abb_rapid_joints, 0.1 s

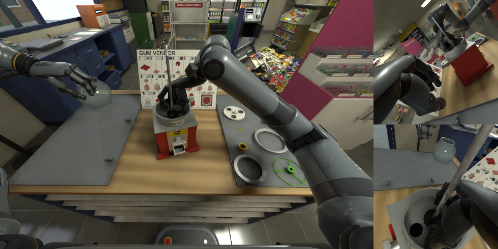R joints 61 39 -34 117 82 -85 35, 476 50 169, -30 16 -94, 63 78 -7, 25, tips 17 18 108, 26 75 110, 6 44 69, -13 42 61. L joints 32 62 17 87 119 -104 -47, 522 362 211, 8 -40 -91, -19 89 -41, 23, tips 17 -27 124, 25 -66 124, 6 -67 124, -13 -40 66. Torso joints 579. Base. Head 0 46. Camera 131 1 455, 70 0 -72, 0 -100 0
T_ROB_R: MoveAbsJ [60.7,39.0,-34.3,117.3,82.4,-84.8,35.4], vmax, fine, tool0;
T_ROB_R: g_MoveTo 24.8;
T_ROB_R: Set_thumb [17.2,18.1,107.7];
T_ROB_R: Set_index [26.5,74.5,109.6];
T_ROB_R: Set_middle [5.6,44.2,68.7];
T_ROB_R: Set_ring [-13.4,41.6,60.6];
T_ROB_L: MoveAbsJ [32.3,61.9,16.9,87.1,119.1,-104.0,-47.1], vmax, fine, tool0;
T_ROB_L: g_MoveTo 23.0;
T_ROB_L: Set_thumb [16.9,-27.1,123.9];
T_ROB_L: Set_index [25.3,-66.2,124.4];
T_ROB_L: Set_middle [5.6,-66.9,124.4];
T_ROB_L: Set_ring [-13.1,-40.3,66.5];
Set_torso [579.2];
Set_base [0.0,0.0,0.0];
Set_head [0.0,45.9];

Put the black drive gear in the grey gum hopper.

T_ROB_R: MoveAbsJ [62.4,38.9,-33.2,116.3,83.9,-86.0,35.6], vmax, fine, tool0;
T_ROB_R: g_MoveTo 26.8;
T_ROB_R: Set_thumb [16.9,16.5,107.9];
T_ROB_R: Set_index [26.2,74.6,109.6];
T_ROB_R: Set_middle [5.6,44.2,68.9];
T_ROB_R: Set_ring [-13.4,41.6,60.2];
T_ROB_L: MoveAbsJ [32.2,61.9,16.9,87.1,119.1,-104.0,-47.1], vmax, fine, tool0;
T_ROB_L: g_MoveTo 23.6;
T_ROB_L: Set_index [25.6,-66.5,124.3];
T_ROB_L: Set_ring [-13.3,-40.3,66.0];
